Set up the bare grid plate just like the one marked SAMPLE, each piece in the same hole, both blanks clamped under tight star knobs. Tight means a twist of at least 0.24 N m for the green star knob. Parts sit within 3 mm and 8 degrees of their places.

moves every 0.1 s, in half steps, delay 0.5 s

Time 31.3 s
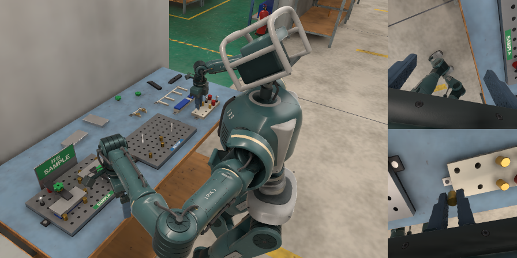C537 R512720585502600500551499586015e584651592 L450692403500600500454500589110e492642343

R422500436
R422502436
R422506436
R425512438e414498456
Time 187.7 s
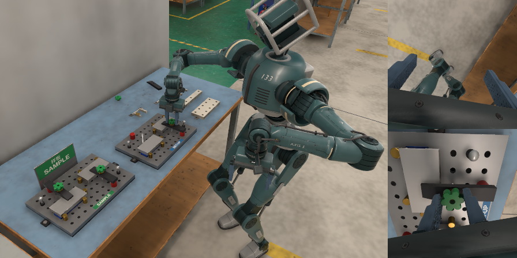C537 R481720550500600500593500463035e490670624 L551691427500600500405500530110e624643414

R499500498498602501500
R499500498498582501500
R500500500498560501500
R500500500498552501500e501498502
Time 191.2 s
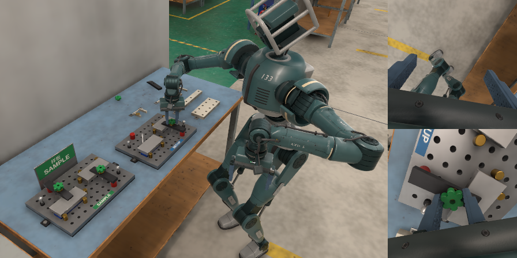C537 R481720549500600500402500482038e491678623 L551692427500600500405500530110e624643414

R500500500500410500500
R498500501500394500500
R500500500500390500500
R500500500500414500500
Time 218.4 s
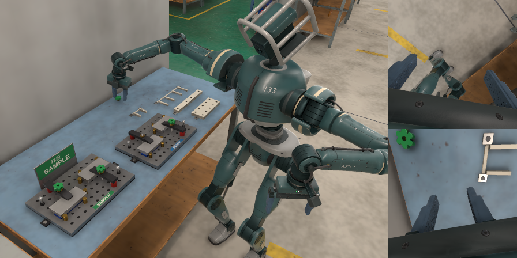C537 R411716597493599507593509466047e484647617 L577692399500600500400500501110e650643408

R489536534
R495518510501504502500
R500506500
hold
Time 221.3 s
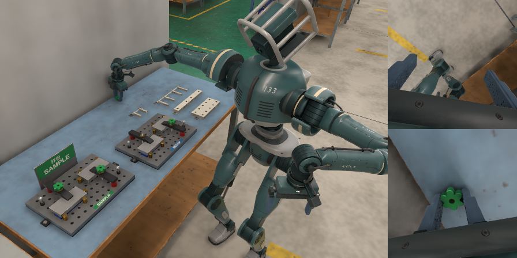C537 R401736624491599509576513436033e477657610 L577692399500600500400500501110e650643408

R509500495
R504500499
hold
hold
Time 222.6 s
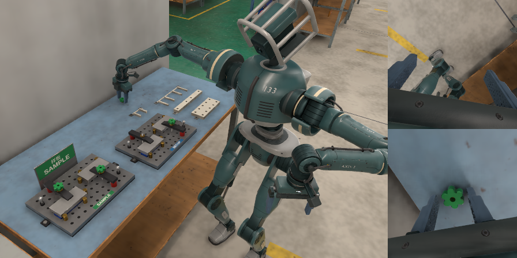C537 R408734621491599509576513436048e482649616 L577692399500600500400500501110e650643408

R499494498499442490500
R498498501497442492500
R496500501495442493500
R493506505495446493500
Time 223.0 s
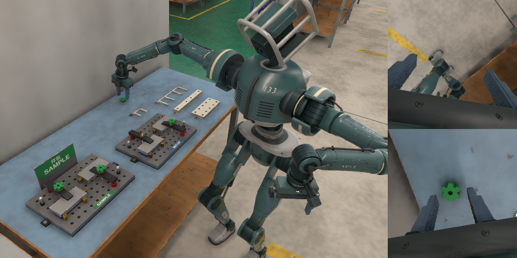C537 R410729620493600507590509458048e483647617 L577692399500600500400500501110e650643408

R491512505498452494500
R493514505499472498500
R497510503
R501504502500500500500
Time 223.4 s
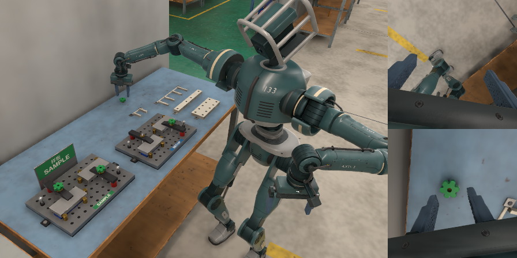C537 R410727620498600503600502501048e482649616 L577692399500600500400500501110e650643408

hold
hold
R499506498
R501514497
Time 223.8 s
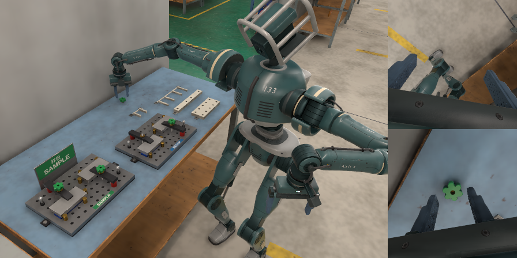C537 R408729620501600501594499533048e479653613 L577692399500600500400500501110e650643408

R502520499
R500522500
R500518500
R500514500
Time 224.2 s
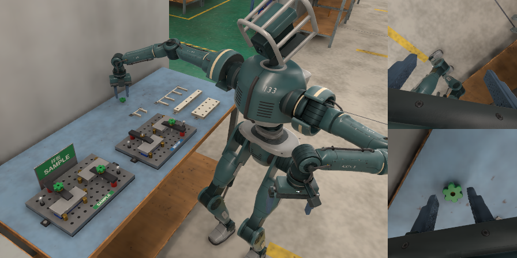C537 R408730621501600500594499533048e479653613 L577692399500600500400500501110e650643408

R500508500
R500506500
hold
hold
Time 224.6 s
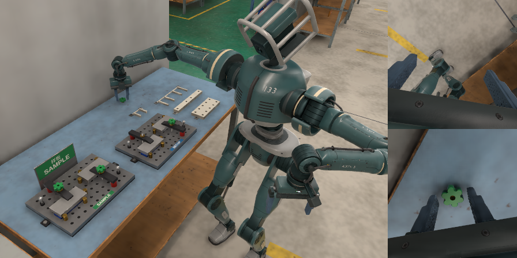C537 R408734620501600500594499533048e478654612 L577692399500600500400500501110e650643408

hold
R500500500500500500460
R500500500500500500460
R500500500500500500460
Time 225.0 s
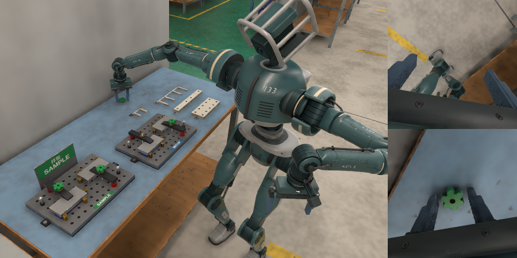C537 R408736620501600501594499533048e478655611 L577692399500600500400500501110e650643408

R500500500500500500463
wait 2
R500490500
R500474500
R505458485500490500500
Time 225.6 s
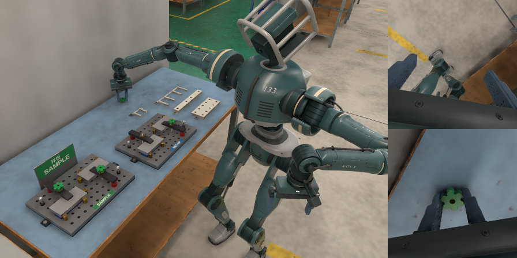C537 R408736620501600501594499533032e478655611 L577692399500600500400500501110e650643408

R518452460500472500500
R527454437500458500500
R533460420499448498500
R537468413499442498500
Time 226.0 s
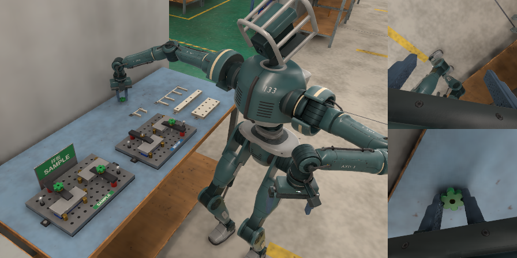C537 R408735620501600501594499533032e478655612 L577692399500600500400500501110e650643408

R536474411499440498500
R538476410499440498500
R537478408497442499500
R537480408497440499500
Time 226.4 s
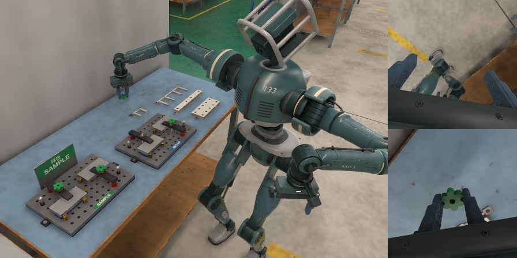C537 R413725610500600501584499555032e483648616 L577692399500600500400500501110e650643408

R539482408499440498500
R539484408499440498500
R537484408500440500500
R539484408500438500500
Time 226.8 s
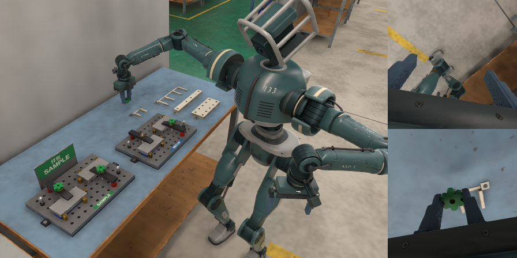C537 R421719590500600501551499586032e486643619 L577692399500600500400500501110e650643408

R539486408499438498500
R539490408499440498500
R539492408499440498500
R539494406497438499500
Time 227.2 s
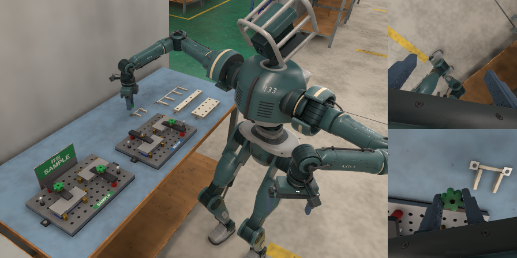C537 R430715570501600501507499600032e485644618 L577692399500600500400500501110e650643408

R539496406497440499500e463544449
R539506412500442500500e462536441
R532518423500448500500e470538445
R523524445500464500500e480528461
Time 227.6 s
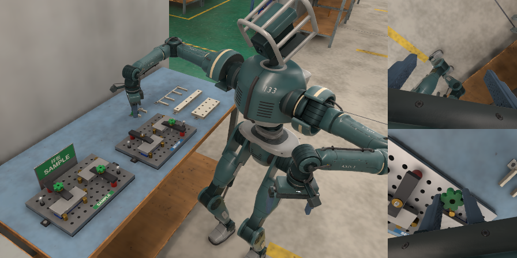C537 R438712550501600501461499592032e479651613 L577691399500600500400500501110e650643408

R511520477e491512482
R502510495498498501500e499502498
Re503504501
hold
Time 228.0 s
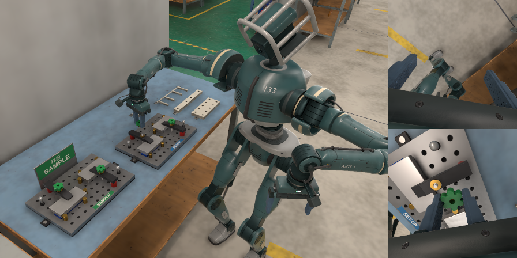C537 R447712530501600501424500565032e471660602 L577692399500600500400500501110e650643408

hold
hold
R500502500
hold
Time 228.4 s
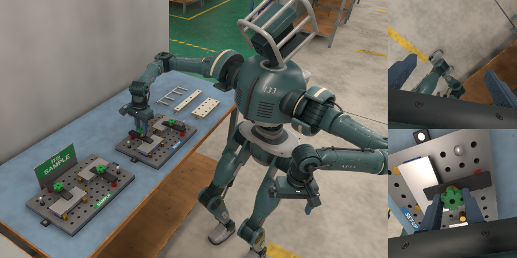C537 R449716525500600500417500556032e468664597 L577691399500600500400500501110e650643408

R502506499
R502508499
R500508500
R500508500
R500508500
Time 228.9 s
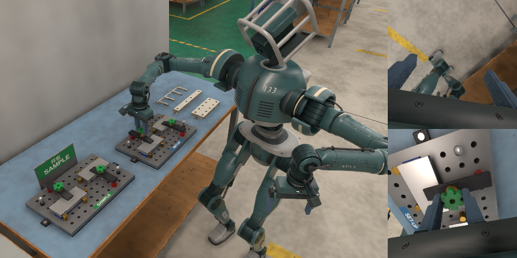C537 R449716525500600500417500556032e469664597 L577692399500600500400500501110e650643408

R500508500
R500508500
hold
R500500500
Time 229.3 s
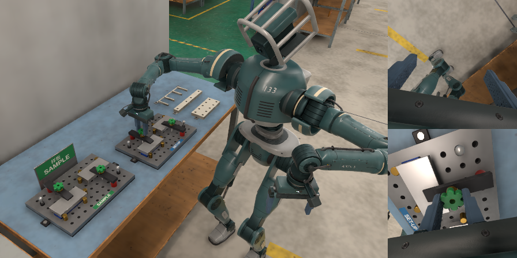C537 R449717525501600500417500556032e469665597 L577692399500600500400500501110e650643408

hold
hold
hold
hold
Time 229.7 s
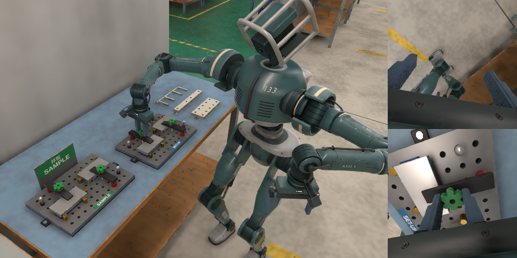C537 R449719525500600501417500556032e469665597 L577691399500600500400500501110e650643408

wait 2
R500502500500518500500
R500502500500540500500
R500502500500564500500
R500504500500582500500
R500504500500592500500
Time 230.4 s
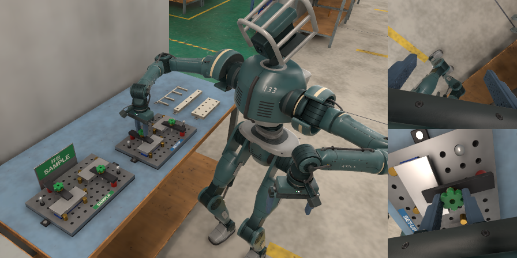C537 R449719525501600501417500556032e469665597 L577692399500600500400500501110e650643408

R500504500500594500500
R500502500500594500500
R500504500500594500500
R500504500500594500500
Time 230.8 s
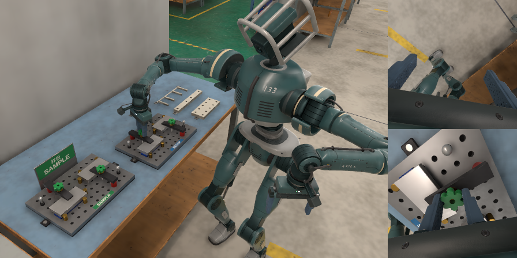C537 R449719525501600500443500582032e469665597 L577691399500600500400500501110e650643408

R500502500502594499500
R500502500502592499500
R500502500502592499500
R500502500502594499500
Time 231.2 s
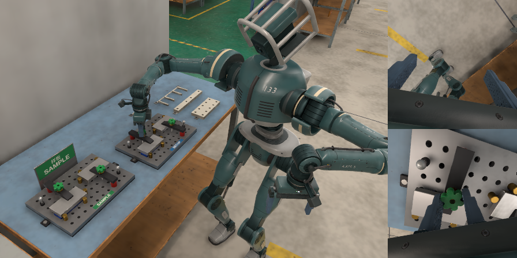C537 R449719525501600500511500599032e469666597 L577692399500600500400500501110e650643408

R500504500502594499500
R500504500502594499500
R500504500502594499500
R500502500502594499500
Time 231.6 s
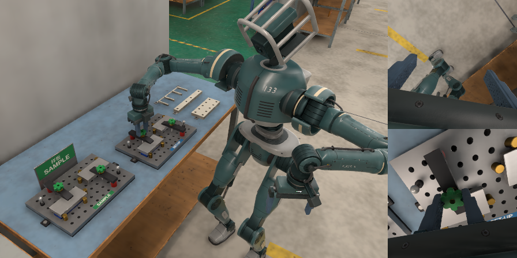C537 R449719525501600500573500569032e469666597 L577691399500600500400500501110e650643408

R500504500502592499500
R500504500502592499500
R500504500502594499500
R500502500502594499500
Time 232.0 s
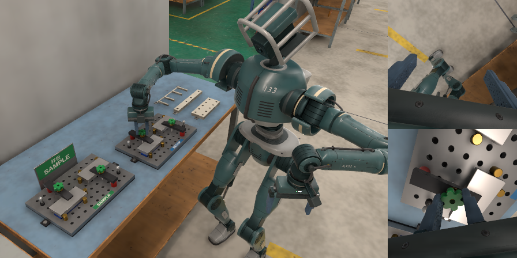C537 R449719525500600500600500504032e469667597 L577691399500600500400500501110e650643408

R498502501502594499500
R498504501502594499500
R498502501502594499500
R498502501502594499500
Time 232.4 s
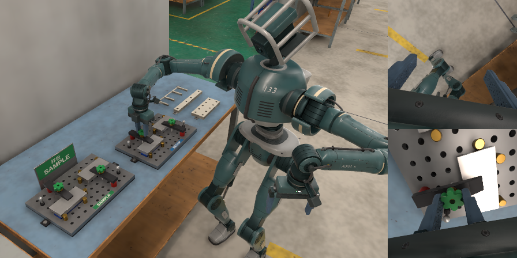C537 R449719525500600500578500438032e470668597 L577691399500600500400500501110e650643408

R498504501502594499500
R498504501502594499500
R498504501502594499500
R498502501502592499500
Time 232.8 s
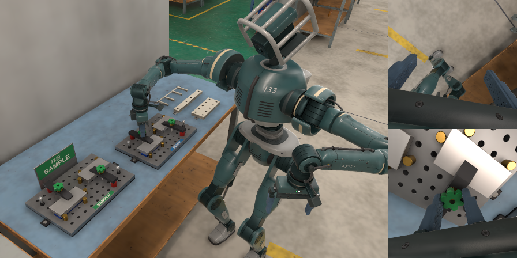C537 R449719525500600500519500402032e470669597 L577691399500600500400500501110e650643408

R498504501502594499500
R498504501502594499500
R498504501502594499500
R498502501502588499500
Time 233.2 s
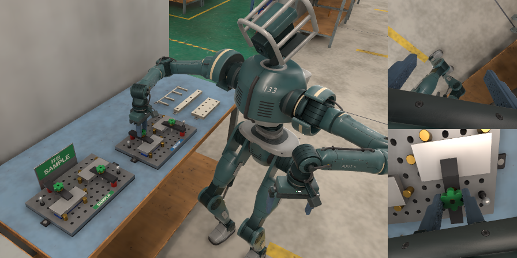C537 R449719525500600500450500413032e470670597 L577691399500600500400500501110e650643408

R500502500502554499500
hold
hold
hold
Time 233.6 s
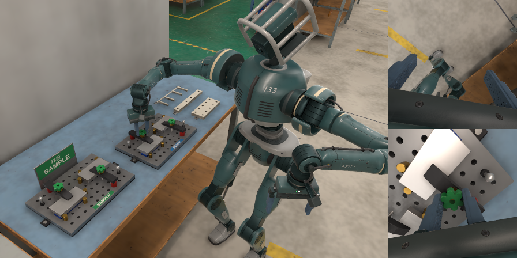C537 R449719525500600500406500467032e470671596 L577691399500600500400500501110e650643408

R501502502499478498510
R500502500499452498500
R498502501500424500500
R500500500500402500500
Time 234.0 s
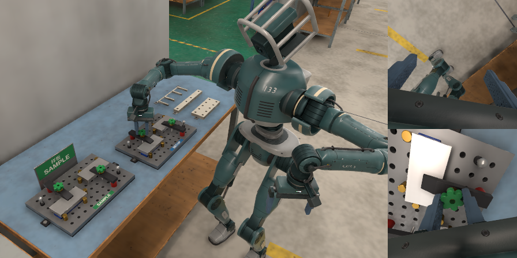C537 R449719525500600500400500499032e470672596 L577691399500600500400500501110e650643408

R500498500500392500500
R500500500500390500500
R500500500500390500500
R500500500500388500500
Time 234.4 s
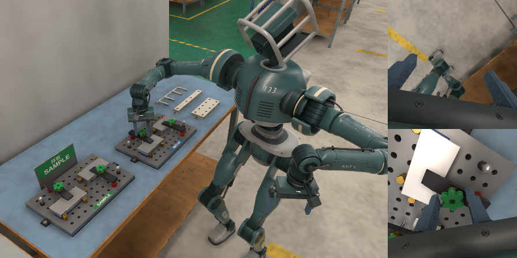C537 R449719525501600500403501475042e470671596 L577691399500600500400500501110e650643408

R500500500498388501500
R500500500497390499500
R500500500500390500500
R498500501500390500500
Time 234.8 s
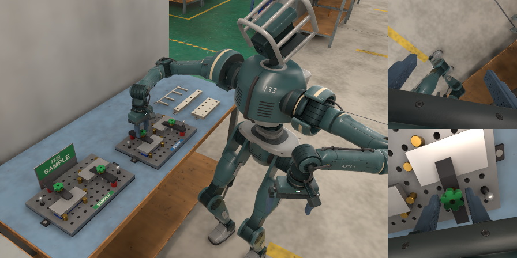C537 R449719525501600501452501412042e470670596 L577691399500600500400500501110e650643408

R500500500500390500500
R500500500500390500500
R500500500499390498500
R500500500499390498500
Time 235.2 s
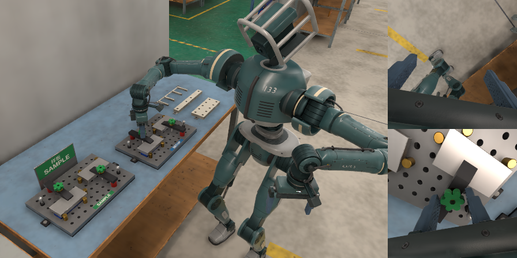C537 R449719525501600500534500406042e470669597 L577691399500600500400500501110e650643408

R500500500498390501500
R500500500498390501500
R500500500500388500500
R500500500500390500500
